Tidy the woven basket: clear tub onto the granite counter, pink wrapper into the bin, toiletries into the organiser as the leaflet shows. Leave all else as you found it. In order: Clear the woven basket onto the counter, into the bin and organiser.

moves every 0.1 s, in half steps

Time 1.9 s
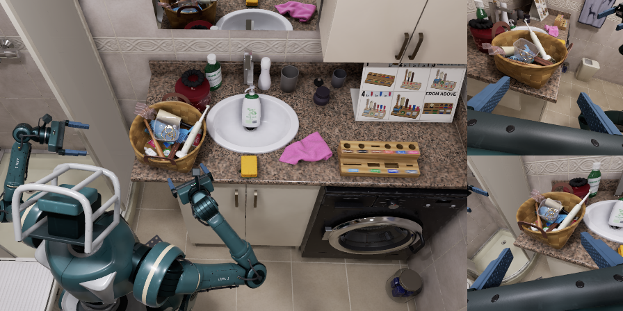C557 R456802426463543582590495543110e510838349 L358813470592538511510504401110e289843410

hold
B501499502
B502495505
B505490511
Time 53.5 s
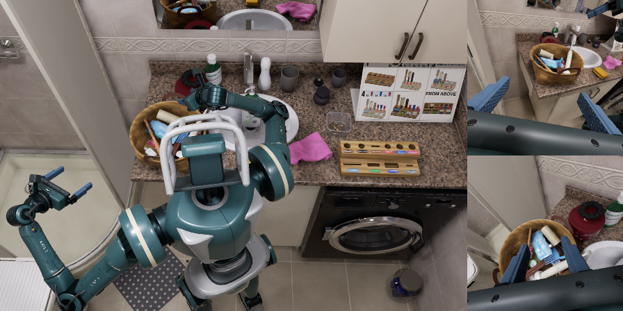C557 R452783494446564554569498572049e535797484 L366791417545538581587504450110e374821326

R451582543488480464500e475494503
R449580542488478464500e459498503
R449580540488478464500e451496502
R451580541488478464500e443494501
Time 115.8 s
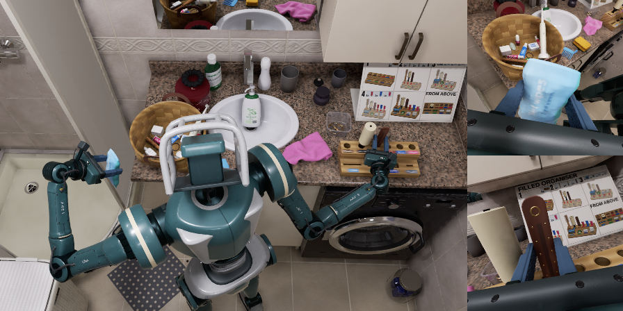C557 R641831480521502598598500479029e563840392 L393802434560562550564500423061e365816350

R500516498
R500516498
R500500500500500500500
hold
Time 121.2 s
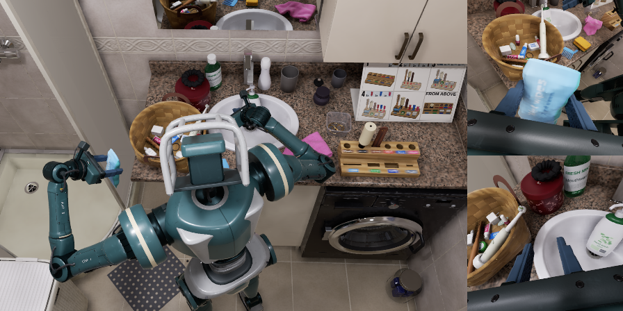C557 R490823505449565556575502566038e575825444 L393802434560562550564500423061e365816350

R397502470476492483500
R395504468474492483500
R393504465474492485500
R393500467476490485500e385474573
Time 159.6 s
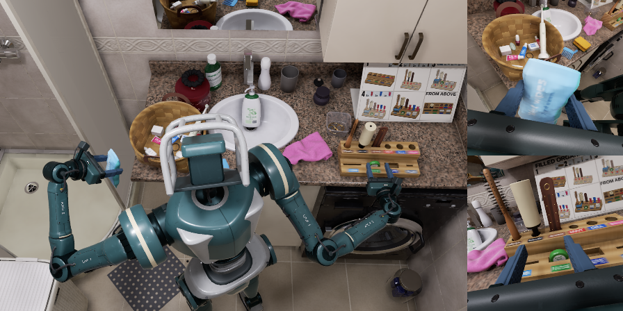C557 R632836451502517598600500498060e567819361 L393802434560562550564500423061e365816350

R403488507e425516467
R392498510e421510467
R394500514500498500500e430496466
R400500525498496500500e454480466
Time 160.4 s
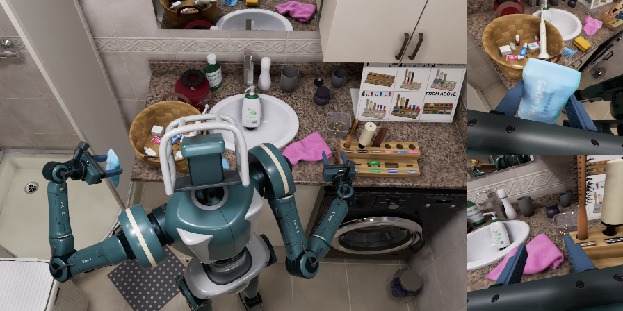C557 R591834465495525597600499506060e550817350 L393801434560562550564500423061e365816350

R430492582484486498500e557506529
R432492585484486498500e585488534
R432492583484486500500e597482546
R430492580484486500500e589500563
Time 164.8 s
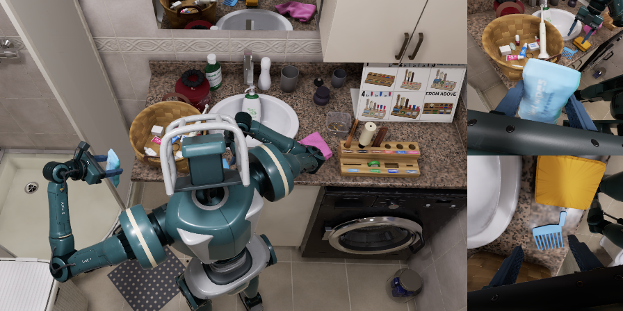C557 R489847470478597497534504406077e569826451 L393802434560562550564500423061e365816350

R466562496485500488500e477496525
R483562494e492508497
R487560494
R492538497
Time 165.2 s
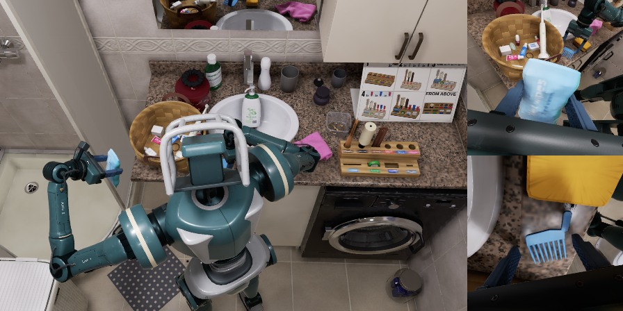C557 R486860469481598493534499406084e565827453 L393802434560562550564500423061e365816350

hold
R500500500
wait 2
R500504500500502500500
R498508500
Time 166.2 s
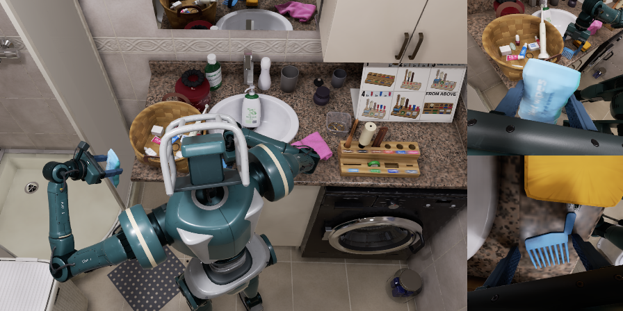C557 R485863469481598493533500406084e565828451 L393802434560562550564500423061e365816350

hold
R500500500
hold
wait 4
R500500500500500500497
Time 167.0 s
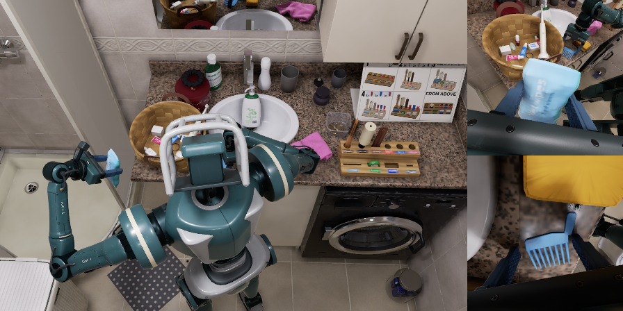C557 R485863469481598493532500405084e565828451 L393802434560562550564500423061e365816350

hold
R500500500500500500497
hold
R500500500500500500497
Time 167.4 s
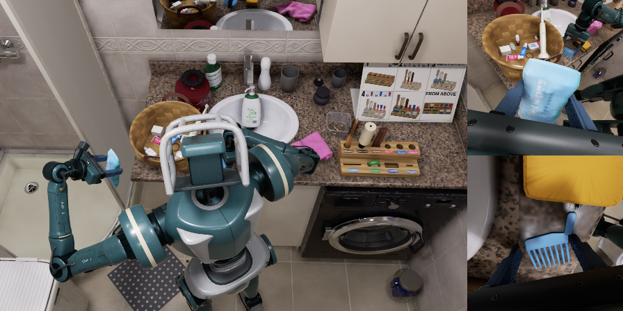C557 R485863469481598493532500405075e565828451 L393802434560562550564500423061e365816350

hold
R500500500500500500497
hold
R500500500500500500497
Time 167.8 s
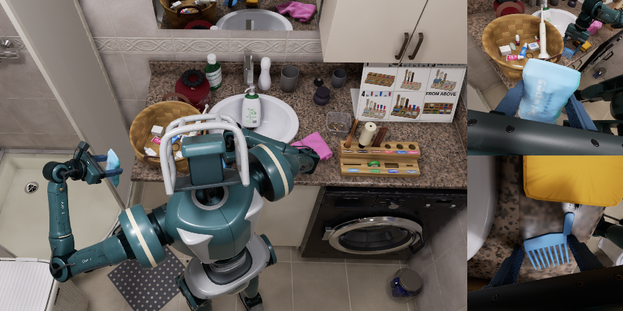C557 R485863469481598493532500405069e565828451 L393802434560562550564500423061e365816350

hold
R500500500500500500497
hold
R500494500
R502466502
R503440508502496500497
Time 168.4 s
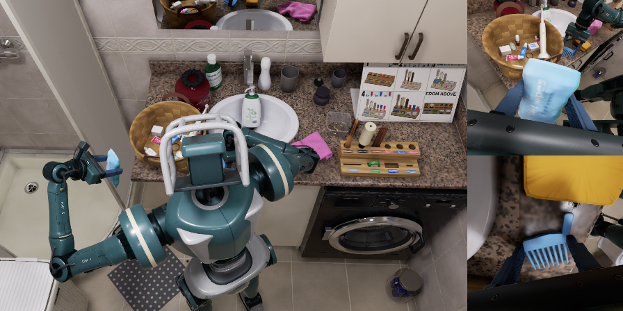C557 R485860470481598493532500405068e565827452 L393802434560562550564500423061e365816350

R504444517510486497500
R505460523523476495500
R507476525531468494500
R509486529535462492500
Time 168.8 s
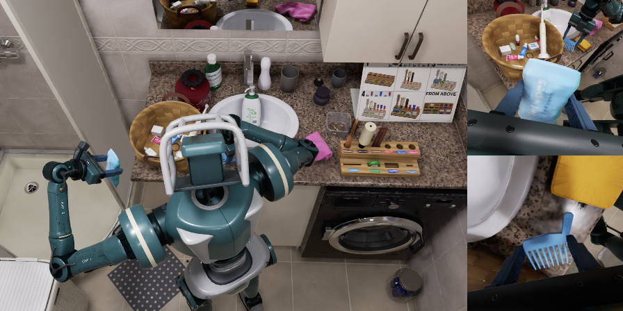C557 R486851474484599505547512413068e564823458 L393802434560562550564500423061e365816350

R508490531537460492500
R506490533537460492500
R506488533537460492500
R506488533537460490500
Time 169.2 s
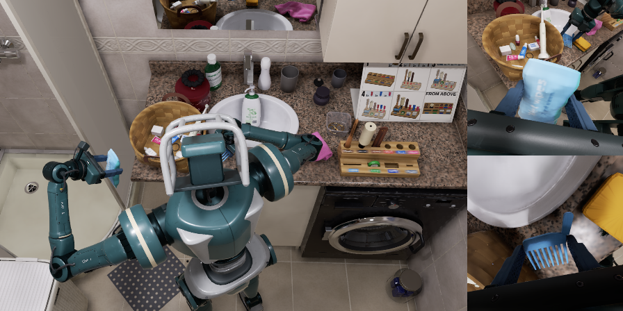C557 R487848481484595527572530437068e568818460 L393802434560562550564500423061e365816350

R504486533537460490500
R502486534535460492500
R502486536537460492500
R502486534537460492500
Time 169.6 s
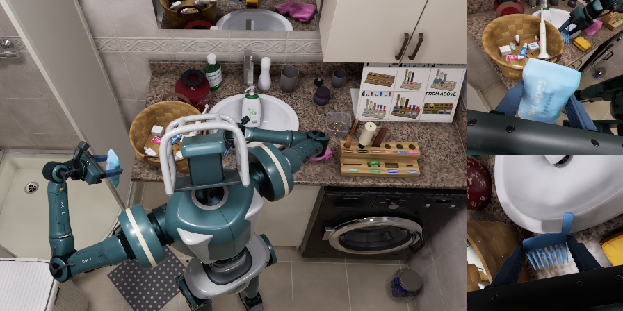C557 R488845489479586547588537472068e573812460 L393802434560562550564500423061e365816350

R500484534537460492500
R502486534537462492500
R502486530537460494500
R497484524533460494500
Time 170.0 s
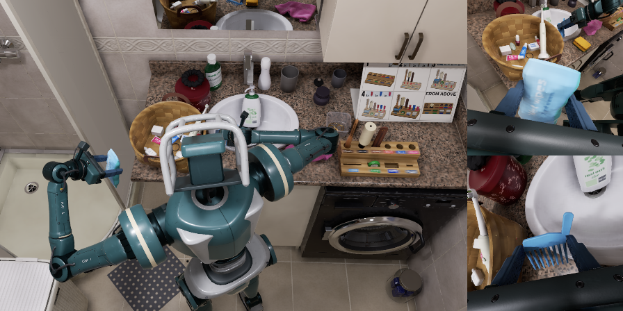C557 R488842496467572561593535510068e581804458 L393802434560562550564500423061e365816350

R471480509524464499500e504536466
R468482502516478502500e478616429
R511498509510496499500e473638388
R539506515507502495500e484592399
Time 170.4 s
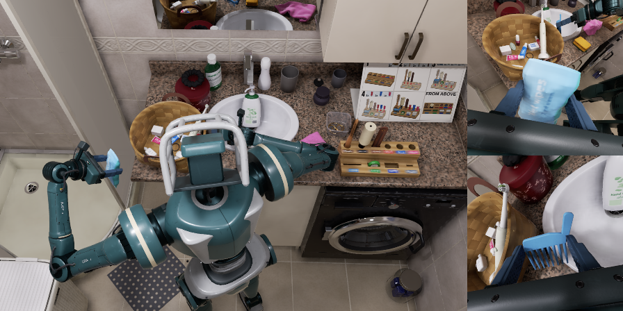C557 R485839498457564564590531530068e580820444 L393802434560562550564500423061e365816350

R529506509507498495500e495542441
R507498507508494497500e499514474
R500496504508494499500e504504486
R500496504508492499500
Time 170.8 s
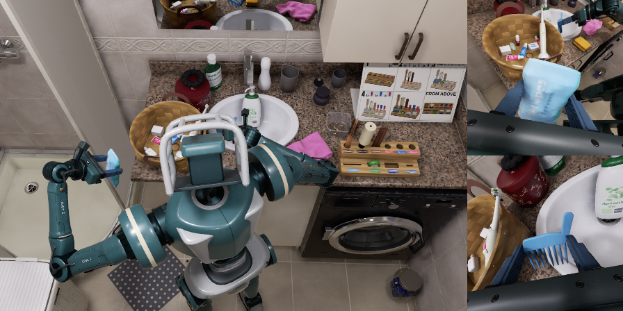C557 R489840499457562566590527534068e580825435 L393802434560562550564500423061e365816350

R502498504508492499500
R503494506512488497500
R507490509523476495500
R515486510531466494500e549452478
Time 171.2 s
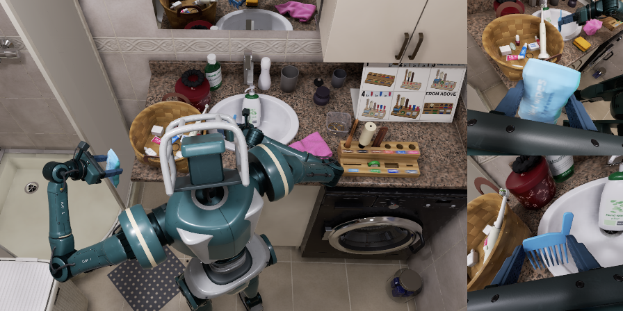C557 R490838501450556567586520547068e585820435 L393802434560562550564500423061e365816350

R523484507535460492500e551450464
R536484506535466492500e545452457
R549486508525484495500e532470447
R564486507512502497500e518494434
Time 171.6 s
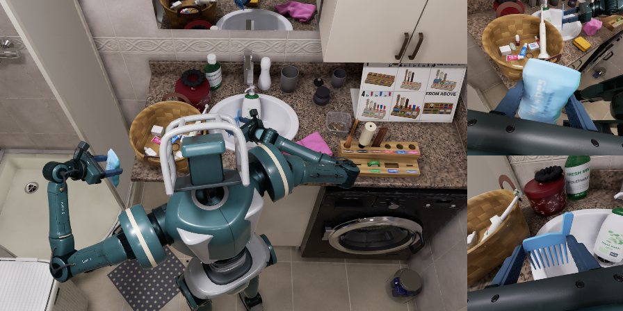C557 R497835502438544565573502568068e594811426 L393802434560562550564500423061e365816350

R582488508504516498500e504514418
R596490507500522498500e493524407
R606492502498526498500e485522402
R613492499496526498500e487510406
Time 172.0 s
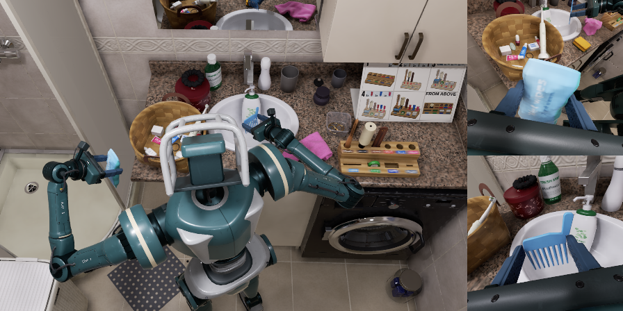C557 R518833504449544574582500557068e595814406 L393801434560562550564500423061e365816350

R615492495496526500500e480508411
R616492493498526500500e468518416
R614494487498526500500e457530420
R609496481498526498500e446536429
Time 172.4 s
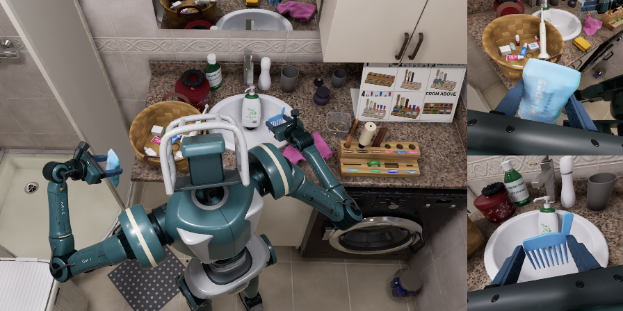C557 R543831502464546581591501540068e589817388 L393802434560562550564500423061e365816350

R606498470500526498500e442532431
R601500463504524500500e435528432
R596502453508522501500e421530432
R591502444514522502500e415524432
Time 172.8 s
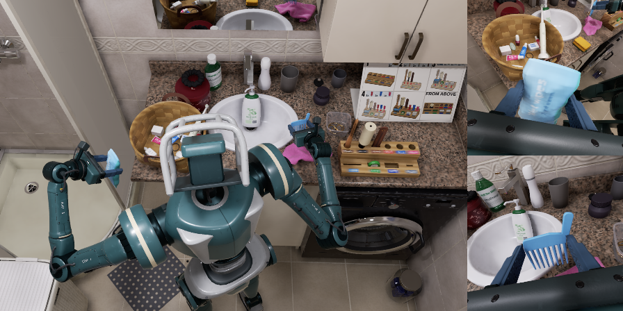C557 R565831494479543588597500524068e575823373 L393801434560562550564500423061e365816350

R586506436516520502500e413516435
R583508429516520502500e420502440
R581508427516520502500e430494447
R581508425516518500500
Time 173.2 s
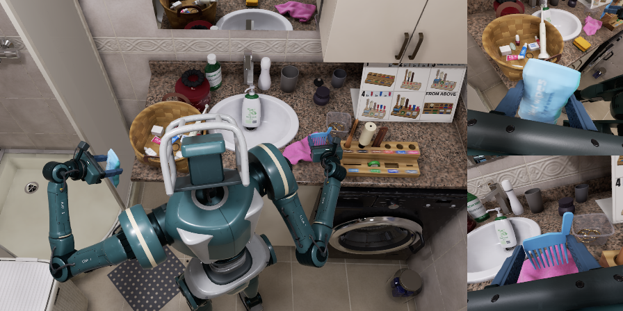C557 R583832479492533594600500509068e558824359 L393802434560562550564500423061e365816350

R581510423516518500500e446492465
R583510427516518502500e465486474
R590506440512516501500
R593506459508510499500
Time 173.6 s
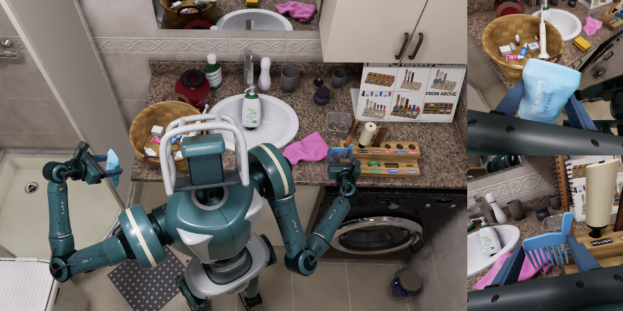C557 R602834464504523597600500496068e550822354 L393801434560562550564500423061e365816350

R587510480e527522531
R569516498502502500500
R539528509
R513534512
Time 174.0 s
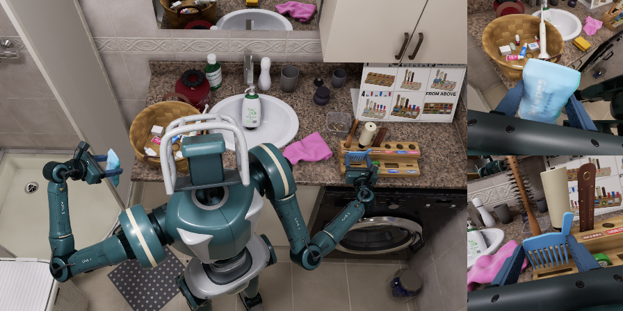C557 R617838462506520598600500494068e555826361 L393802434560562550564500423061e365816350

R501522508
hold
hold
hold
R500502498498500500500
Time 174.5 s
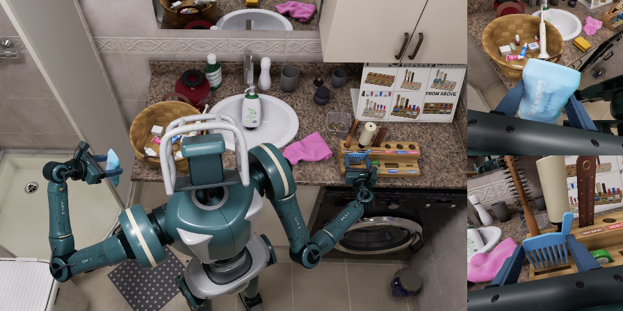C557 R617841463506521598600500494068e555828362 L393802434560562550564500423061e365816350

R502506496496498502500
R502510496
R502510498
R500510500
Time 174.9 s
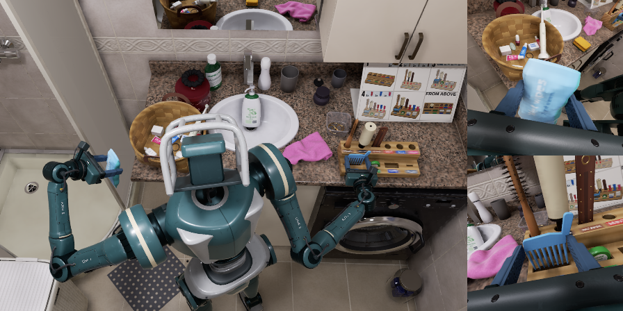C557 R617843463505523597600501495068e556827362 L393802434560562550564500423061e365816350

R500510500
R500512500
R500512500
R500510500
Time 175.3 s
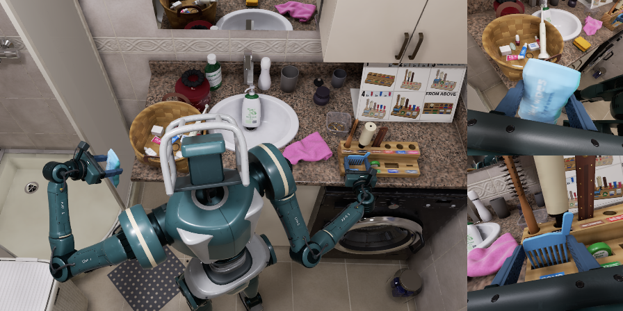C557 R617845463505522597600501495068e555828363 L393802434560562550564500423061e365816350

R500510498
R502510498
R502510500
R500510502
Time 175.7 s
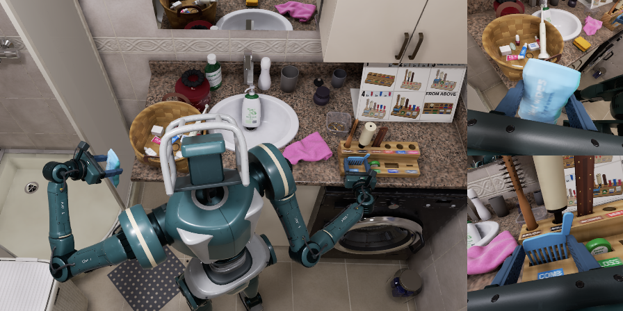C557 R617847462505523597600501495068e555829363 L393802434560562550564500423061e365816350

R500512500
R500512500
R500510500
R500510500
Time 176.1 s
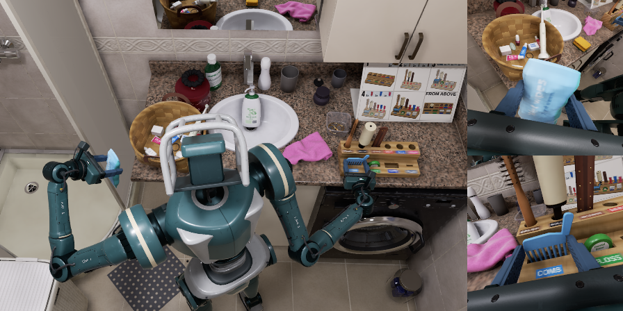C557 R617850463505523597600501495068e554830364 L393802434560562550564500423061e365816350

R500510500
R500500500
hold
hold
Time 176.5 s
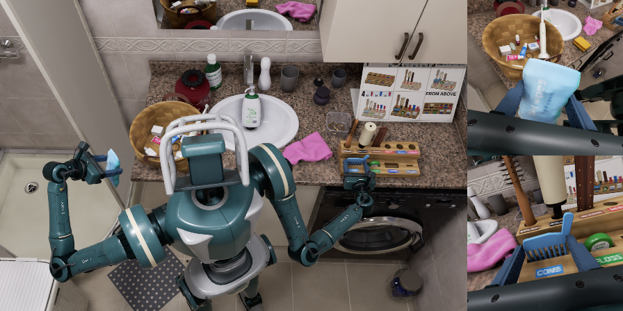C557 R617850463505522597600501495068e554830364 L393802434560562550564500423061e365816350

hold
hold
hold
R500500500500500500512
hold
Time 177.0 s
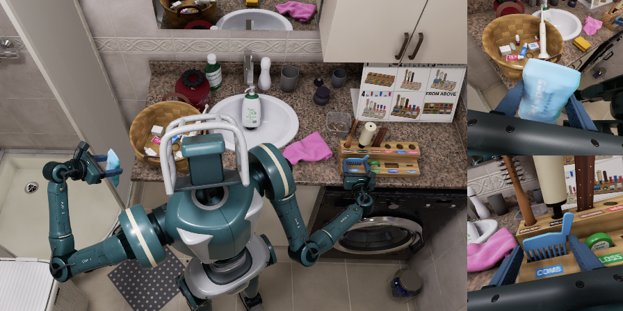C557 R617850463505523597600501495078e554830364 L393802434560562550564500423061e365816350

hold
hold
hold
hold
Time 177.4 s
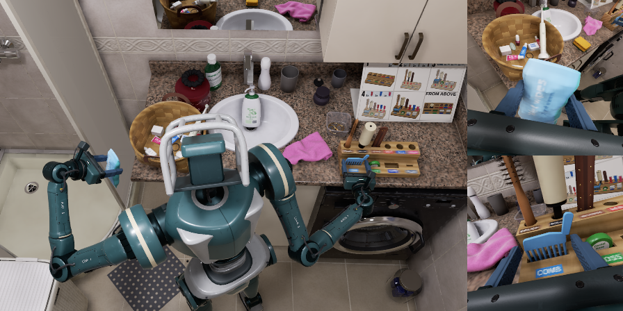C557 R617850463505523597600501495080e554830364 L393802434560562550564500423061e365816350

hold
Re507488491
Re514478482
R501498494
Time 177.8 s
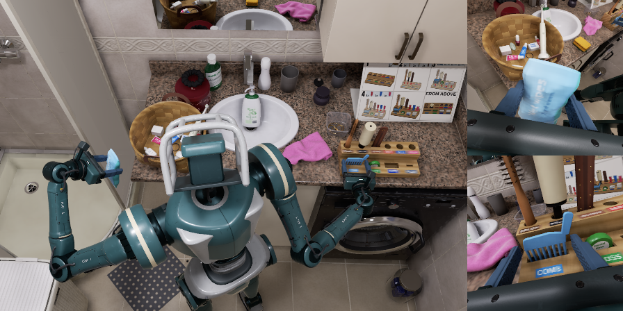C557 R617850462505523597600501495080e556828363 L393802434560562550564500423061e365816350

R498488466
R491478437
R471466440e463468451
R452456464e464454445
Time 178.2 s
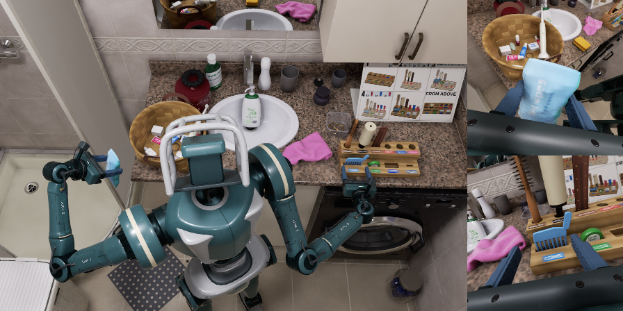C557 R613844452505523597600501494080e551823355 L393802434560562550564500423061e365816350

R432452492e463456451
R422452515498498500500e468464464
R420464543494492499500e494474479
R424478566490486499500e520492500
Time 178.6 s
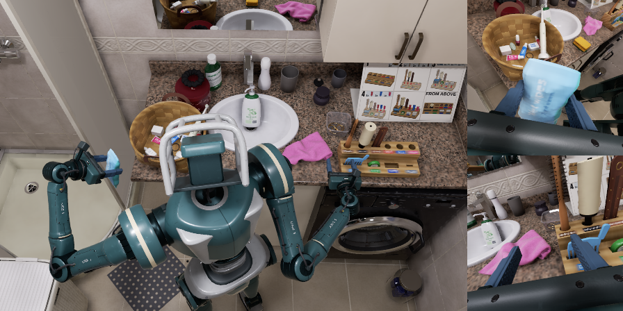C557 R597835457502526597600500498080e546815347 L393802434560562550564500423061e365816350

R428488578488484499500e532516522
R432490583488484499500e536534536
R432490583488484499500e538544551
R432490583486484498500e535556566
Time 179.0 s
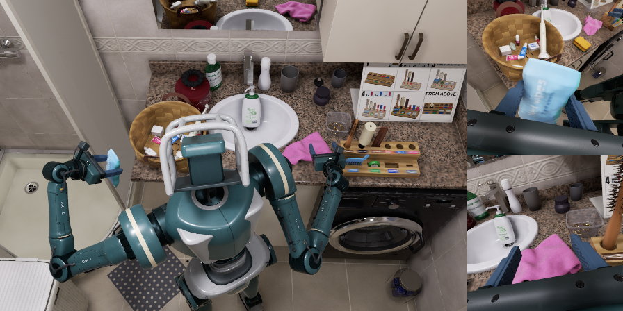C557 R582833475491534594600499510080e554821354 L393801434560562550564500423061e365816350

R434490583486484498500e546548574
R436490581488484499500e560534575
R431490576488484499500e559526577
R426490568486484498500
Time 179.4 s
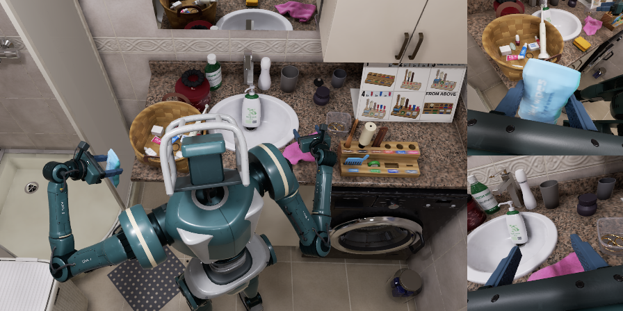C557 R567830492481543588598499522080e564830371 L393801434560562550564500423061e365816350

R420490561488484499500
R415490555490482499500e549508580
R408488544492478497500
R403488535494476497500
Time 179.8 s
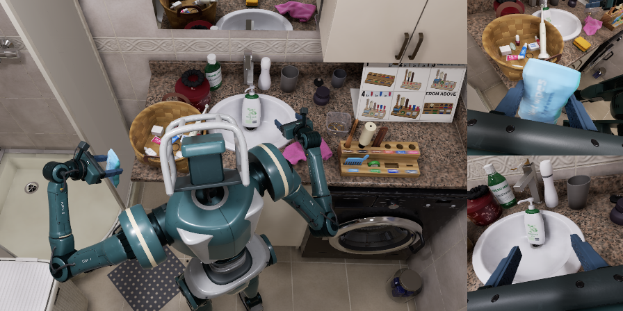C557 R547828503469549581593499536080e574832389 L393802434560562550564500423061e365816350

R398488528494476497500
R395486524494478497500
R391486518494478497500
R392488514494476497500
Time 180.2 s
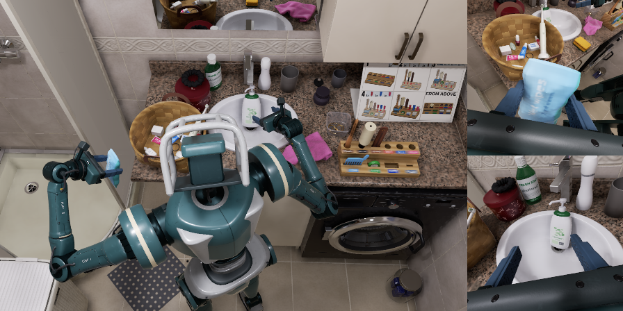C557 R524825508457553573586499551080e577834407 L393802434560562550564500423061e365816350

R390488507496476498500
R389490503494476497500
R388492497491476489500
R392496493490478479500
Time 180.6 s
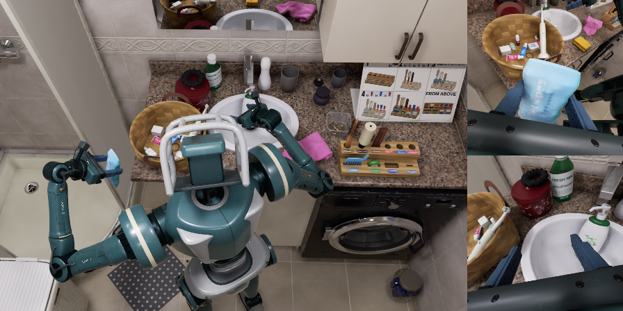C557 R500823508449560562576497565080e575832429 L393802434560562550564500423061e365816350

R397500488489478473500e457476626
R397502484486478466500e431476629
R397502482486478462500e405476624
R400500480486478462500e396466613
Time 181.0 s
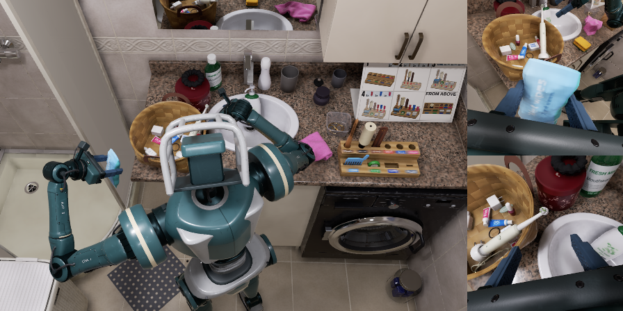C557 R478824504459577549563485577080e560827455 L393802434560562550564500423061e365816350

R398500480486478464500e397446605
R397500482486478464500e400430595
R397500482486478464500e394422582
R399500482486478464500e390420564
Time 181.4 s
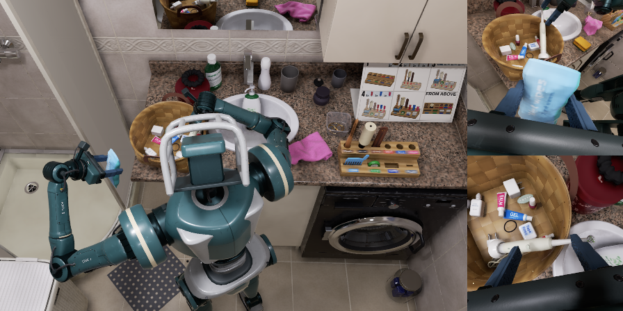C557 R456824501476590535545478587080e537814476 L393802434560562550564500423061e365816350

R406504481488478464500e394416548
R417516484490480469500e408422532
R447548490492488481500e450460512
R474576495e488506497
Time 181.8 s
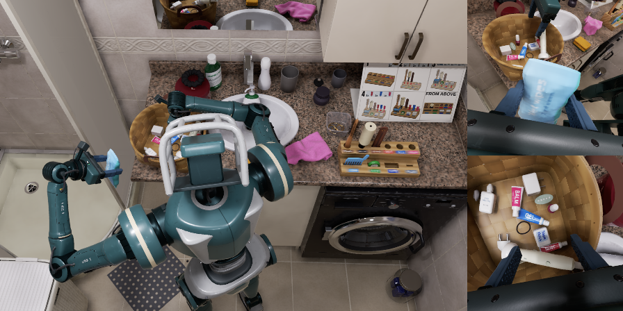C557 R442831498491596528531476592080e519799483 L393802434560562550564500423061e365816350

R492558497
R498522498
hold
hold
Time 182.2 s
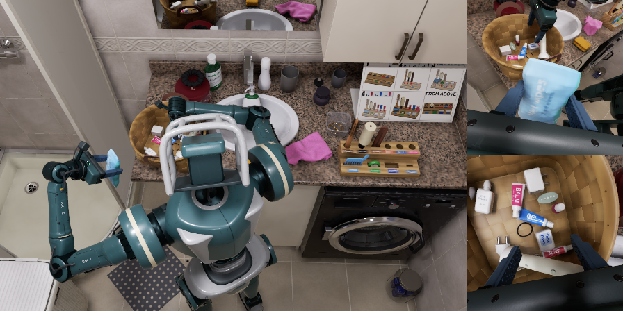C557 R441836498490596528531476592080e519801482 L393802434560562550564500423061e365816350

R500500500500500500497
hold
R500500500500500500497
hold
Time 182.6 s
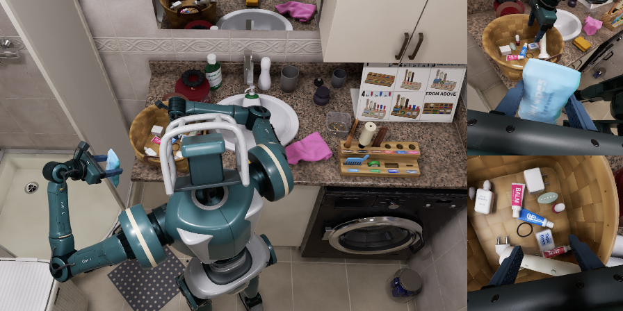C557 R441836498490596528531476592074e519801482 L393802434560562550564500423061e365816350

R500500500500500500497
hold
R500500500500500500497
hold
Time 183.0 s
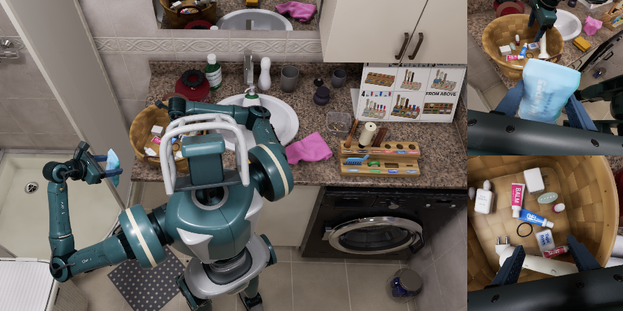C557 R441836498490596528531476592068e519801482 L393802434560562550564500423061e365816350

R500500500500500500497
hold
R500500500500500500497
hold
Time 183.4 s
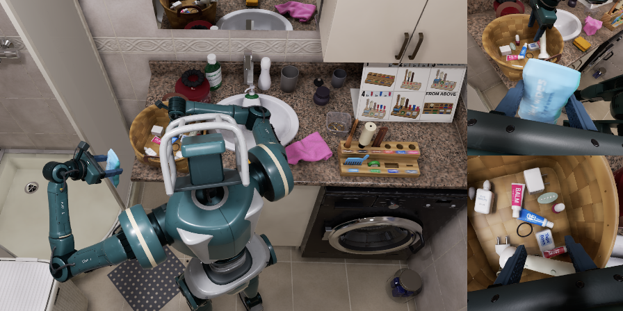C557 R441836498490596528531476592062e519801482 L393802434560562550564500423061e365816350

R500500500500500500497
hold
R500500500500500500497
hold
